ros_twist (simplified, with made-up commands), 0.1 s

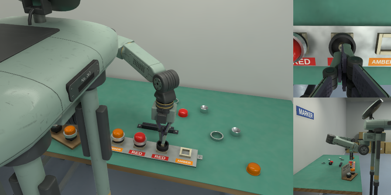R 360 -284 78, 0 0 -100, 0 -100 0, 0. Base. Camera -377 -400 716, 83 20 -52, 24 -97 1

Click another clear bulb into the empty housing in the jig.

twist: {linear: {x: 0.000, y: 0.000, z: -0.030}, angular: {x: 0.00, y: 0.00, z: 0.00}}
gripper: {position: 0.000}
cmd_vel: {linear: {x: 0.000, y: 0.000}, angular: {z: 0.00}}
